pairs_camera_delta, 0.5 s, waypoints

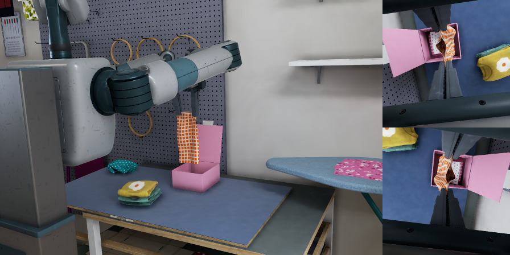R 18 -64 1724, 1 93 37, 50 -33 80, 2. L -57 -70 1766, 20 95 25, -48 32 -82, 2. Base. Camera 657, -4 -98 -20

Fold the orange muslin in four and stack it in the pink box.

R: position x=+10 y=-3 z=+15 rotation rx=+0.2 ry=+0.1 rz=-0.2 grip=-2 | L: position x=+9 y=-3 z=+15 rotation rx=+0.3 ry=+0.0 rz=-0.1 grip=-2 | base forward=+0 left=+0 turn_left=+0.0
